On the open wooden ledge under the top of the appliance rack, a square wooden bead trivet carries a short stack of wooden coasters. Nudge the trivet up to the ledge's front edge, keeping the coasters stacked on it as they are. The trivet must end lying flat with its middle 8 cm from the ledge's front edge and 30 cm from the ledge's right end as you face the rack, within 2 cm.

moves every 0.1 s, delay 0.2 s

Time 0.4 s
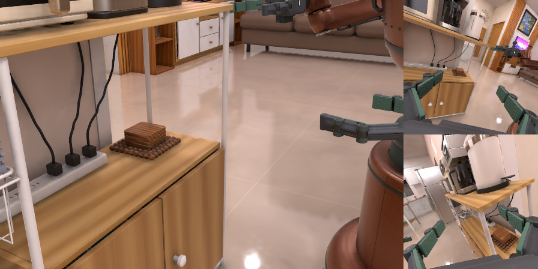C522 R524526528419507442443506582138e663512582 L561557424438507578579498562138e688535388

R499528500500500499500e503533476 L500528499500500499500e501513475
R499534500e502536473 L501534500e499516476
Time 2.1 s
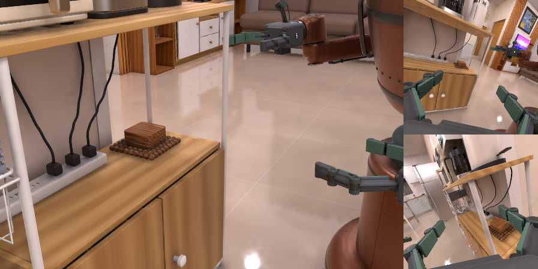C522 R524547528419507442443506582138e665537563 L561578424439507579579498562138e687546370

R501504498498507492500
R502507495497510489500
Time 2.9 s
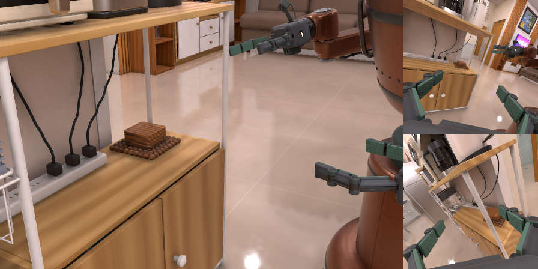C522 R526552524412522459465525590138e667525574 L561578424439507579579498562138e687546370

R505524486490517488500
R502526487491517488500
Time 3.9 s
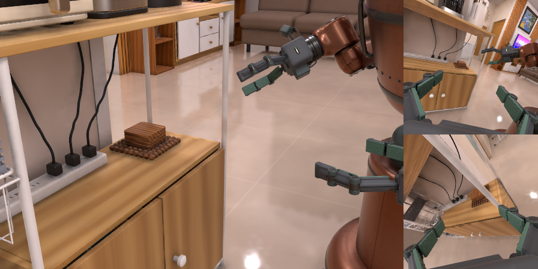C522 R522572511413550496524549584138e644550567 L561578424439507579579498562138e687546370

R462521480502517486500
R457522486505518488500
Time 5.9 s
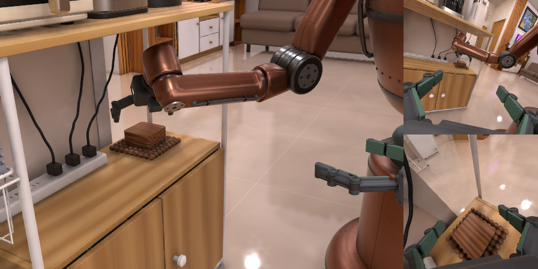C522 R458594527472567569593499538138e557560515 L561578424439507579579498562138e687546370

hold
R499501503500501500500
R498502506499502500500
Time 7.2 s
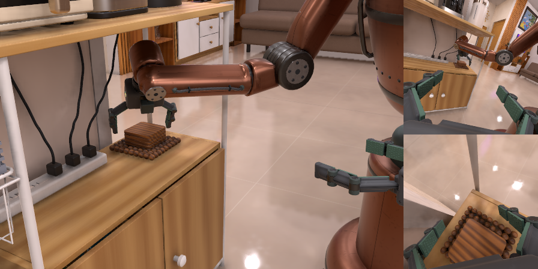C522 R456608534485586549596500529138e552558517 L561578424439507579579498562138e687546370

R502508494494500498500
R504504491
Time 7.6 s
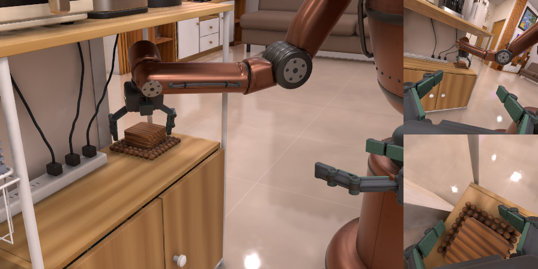C522 R456612532487590542596500529138e552558516 L561578424439507579579498562138e687546370

R512500484
R514500481499500500500
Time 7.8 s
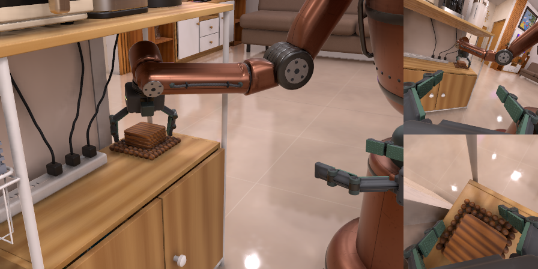C522 R458612530487590541596501529138e553558515 L561578424439507579579498562138e687546370

R515500478
R515500476
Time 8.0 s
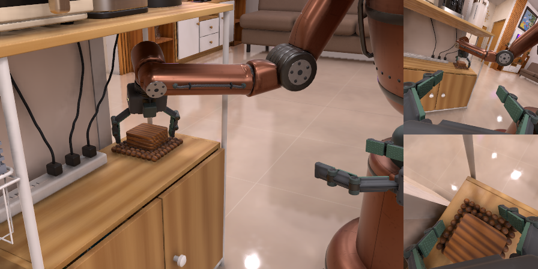C522 R460612526487590541596501529138e555559514 L561578424439507579579498562138e687546370

R513500474
R511500474
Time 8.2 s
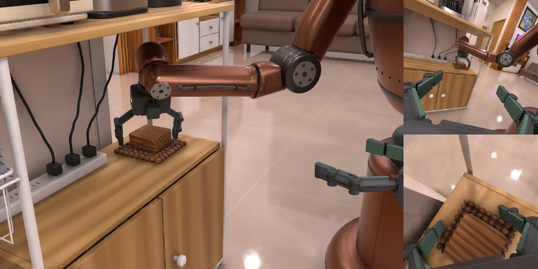C522 R462612523487590541596501529138e557560512 L561578424439507579579498562138e687546370

R508500474499501499500
R505500474e502497483
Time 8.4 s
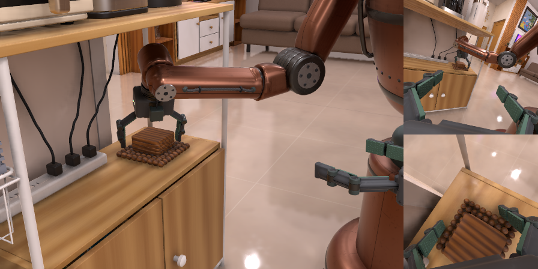C522 R464612519487590541596501529138e559560510 L561578424439507579579498562138e687546370

R502500473e499495482
R499500473500500500500
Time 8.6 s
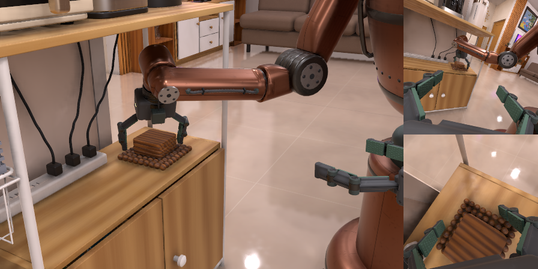C522 R465612515488591540596501528138e559560507 L561578424439507579579498562138e687546370

R496500472501500500500
R493500470
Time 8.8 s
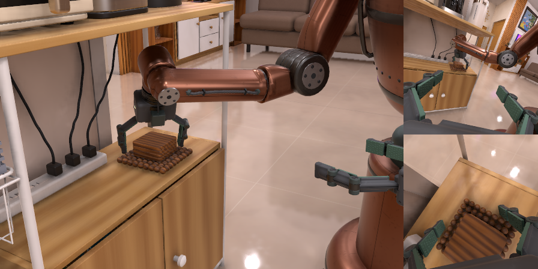C522 R465612510488591540596501528138e558559504 L561578424439507579579498562138e687546370

R491500468501500500500
R489500467501500501500
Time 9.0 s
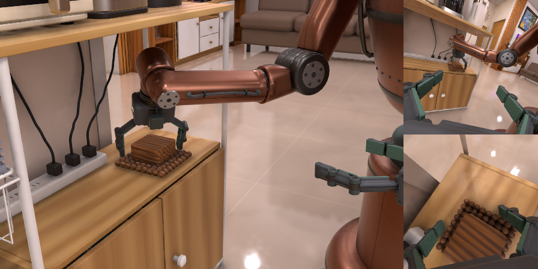C522 R464612505488590541596500528138e557557502 L561578424439507579579498562138e687546370

R487500467501500501500
R486499467501500501500
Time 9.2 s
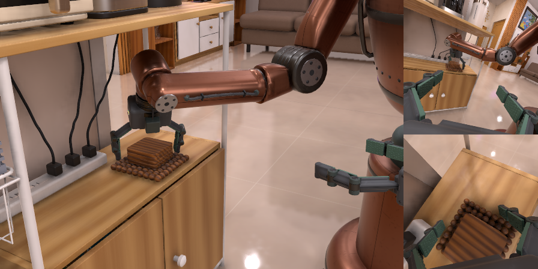C522 R463612499488590542596500528138e554555499 L561578424439507579579498562138e687546370

R486499470501500501500
R487499472501500501500
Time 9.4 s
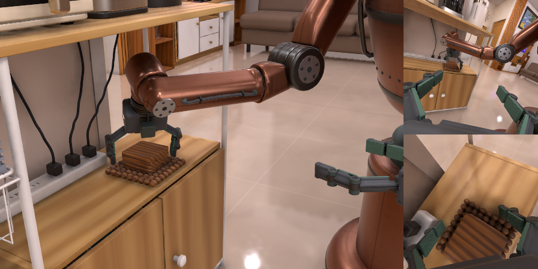C522 R460612494487590542596500528138e551552496 L561578424439507579579498562138e687546370

R488499477
R490500481501500500500
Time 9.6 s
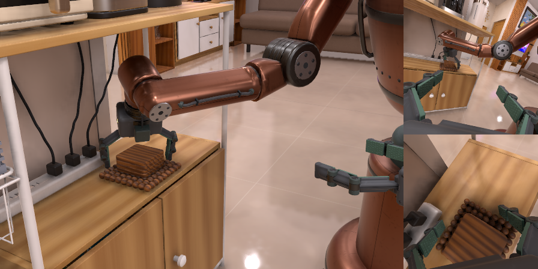C522 R458612489487589543596500528138e548549493 L561578424439507579579498562138e687546370

R493500486
R496500491
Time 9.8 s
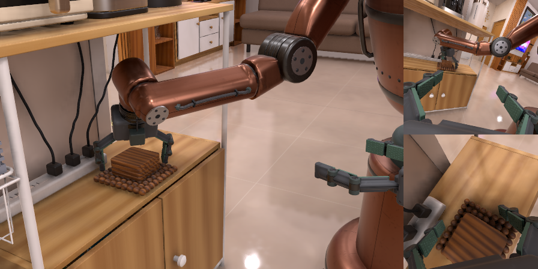C522 R456612486487589544596500528138e545546490 L561578424439507579579498562138e687546370

R498500495
hold
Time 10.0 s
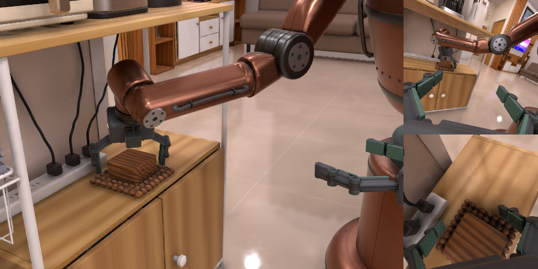C522 R455612484487589544596500528138e544545489 L561578424439507579579498562138e687546370

hold
hold
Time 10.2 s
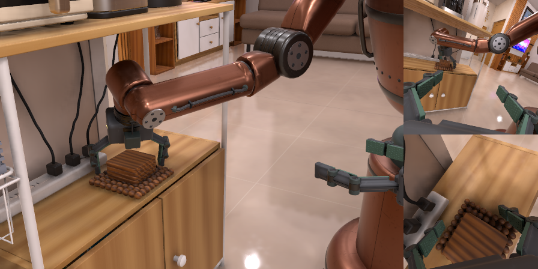C522 R455612483487589544596500528138e543544489 L561578424439507579579498562138e687546370

hold
R500497501501500501500
R500493502503500501500
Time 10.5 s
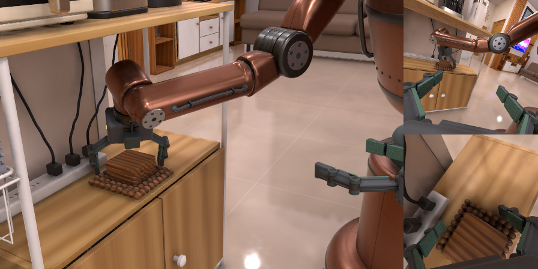C522 R455612483487589544596500528138e544544489 L561578424439507579579498562138e687546370

R500487503507501502500
R500481503510501503500 L500499500
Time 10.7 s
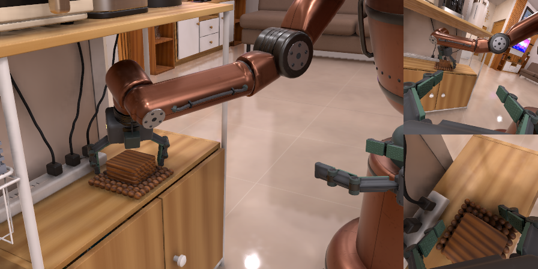C522 R455611483487588545596500528138e544544489 L561578424439507579579498562138e687546370

R500475504514500504500
R501469504516500505500
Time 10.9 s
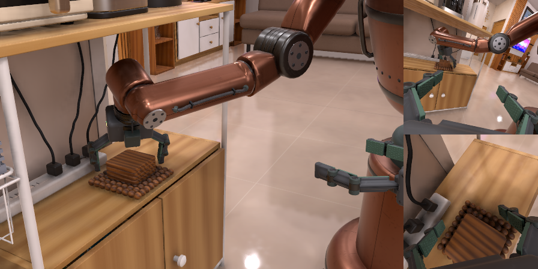C522 R455608484486586550596500527138e543544488 L561578424439507579579498562138e687546370

R505467502517499505500
R512468499516497505500
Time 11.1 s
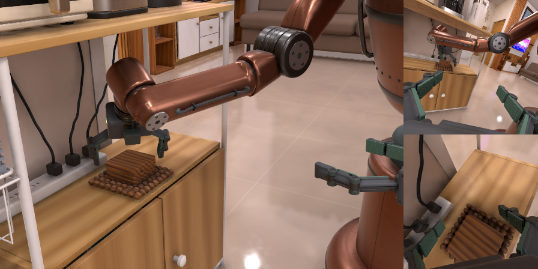C522 R455604484483580557596500528138e544543487 L561578424439507579579498562138e687546370

R524473496512494504500
R536480493508490502500
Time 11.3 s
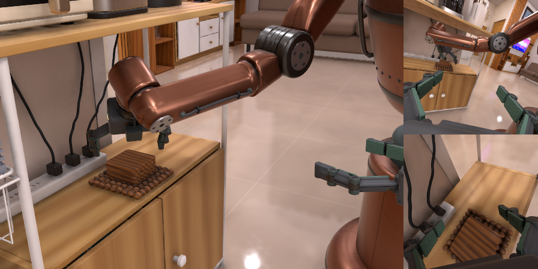C522 R456598484480574564596501529138e545544486 L561578424439507579579498562138e687546370

R550487489503487500500
R559492486500484499500
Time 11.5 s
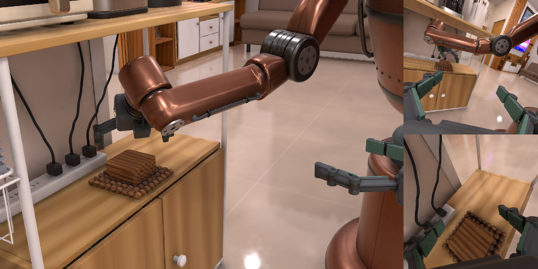C522 R461594483475570567594501534138e551549488 L561578424439507579579498562138e687546370

R565495485498483498500
R566496484497483498500
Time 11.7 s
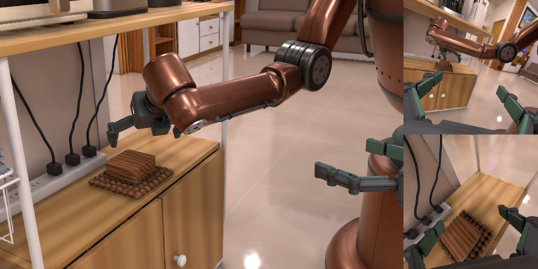C522 R471592481469570564591501542138e561555490 L561578424439507579579497562138e687546370

R562496485497484498500
R554497487498486498500
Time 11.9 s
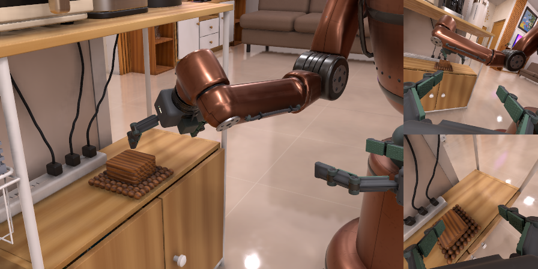C522 R482592478463572559586501552138e572561493 L561578424439507579579498562138e687546370

R541498490499490498500
R529499494499493498500
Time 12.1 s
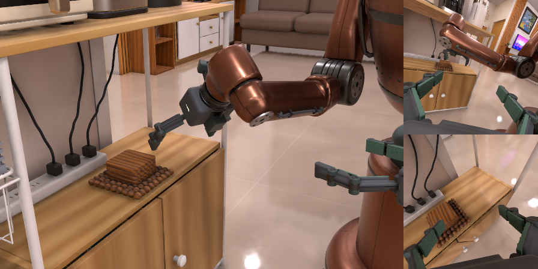C522 R492591476459573554580502559138e582564496 L561578424439507579579498562138e687546370

R516499497e510503506
R508500499
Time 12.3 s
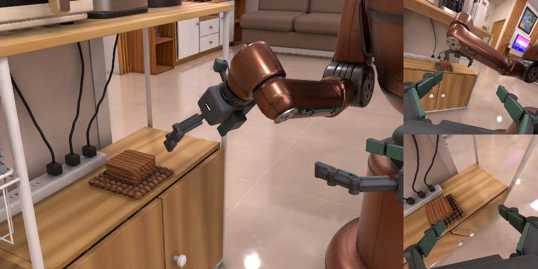C522 R497591474456574552577501563138e587566498 L561578424439507579579498562138e687546370

hold
hold
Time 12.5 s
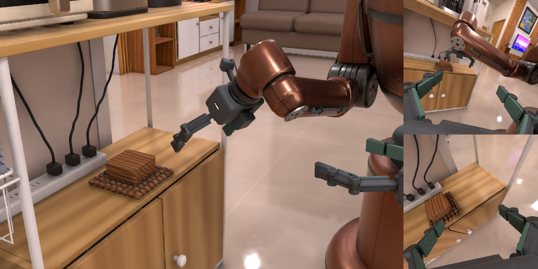C522 R499590474456574551576501564138e588566499 L561578424439507579579498562138e687546370

hold
hold
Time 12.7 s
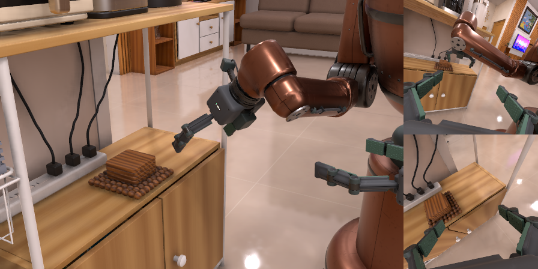C522 R499591474457574551577501564138e588566499 L561578424439507579579498562138e687546370

hold
hold
hold
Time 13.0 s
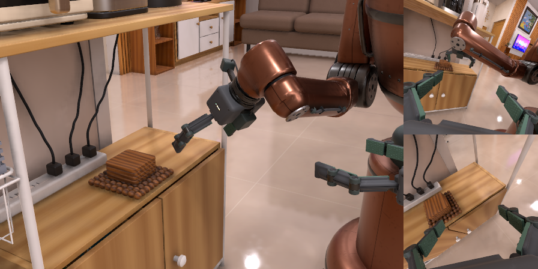C522 R499591474457574551577501564138e588566499 L561578424439507579579498562138e687546370

hold
hold
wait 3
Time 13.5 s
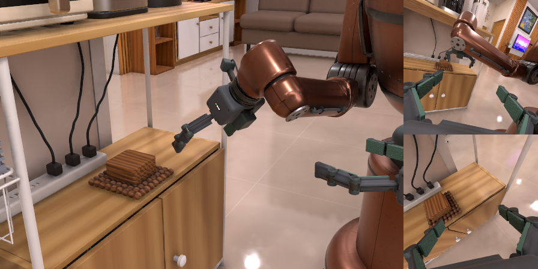C522 R499591474457574551577501564138e588566499 L561578424439507579579498562138e687546370

hold
hold
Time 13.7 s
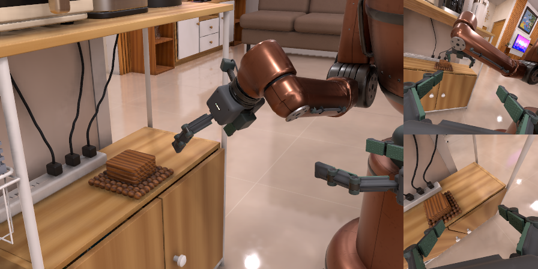C522 R499591474457574551577501564138e588566499 L561578424439507579579498562138e687546370

hold
hold
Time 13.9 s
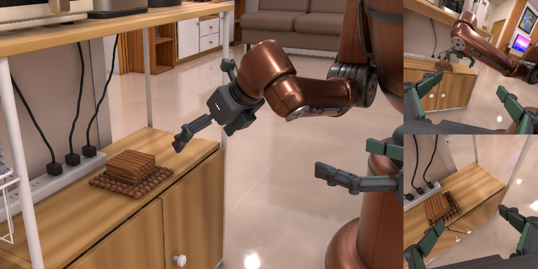C522 R499591474457574551577501564138e588566499 L561578424439507579579498562138e687546370

hold
hold
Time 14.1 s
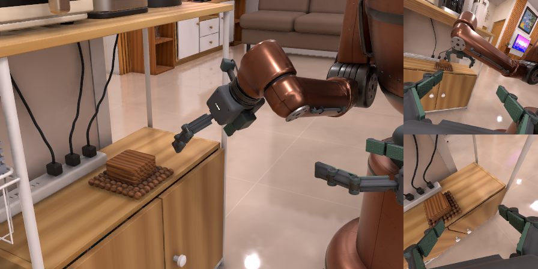C522 R499591474457574551577501564138e588566499 L561578424439507579579498562138e687546370

done
